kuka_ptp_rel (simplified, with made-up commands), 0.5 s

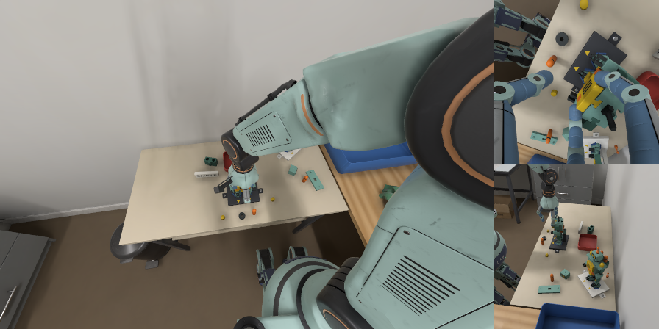R joints -34 8 127 -6 39 31, 280 202 161, -3 1 -100, 99 13 -3, 55, tips 0 -40 147, 29 17 152, -30 15 152. Torso joints 251. Base. Camera 42 205 705, 53 -3 -85, -6 -100 0

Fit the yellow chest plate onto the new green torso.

PTP_REL {A1 -0.38, A2 -0.37, A3 0.53, A4 -0.09, A5 -0.16, A6 0.45}
GRIP(83.2)
SET_thumb({thumb_x 0.0, thumb_y -10.0, thumb_z 0.0})
SET_index({index_x 17.6, index_y 7.2, index_z -4.2})
SET_middle({middle_x -17.4, middle_y 7.5, middle_z -4.6})
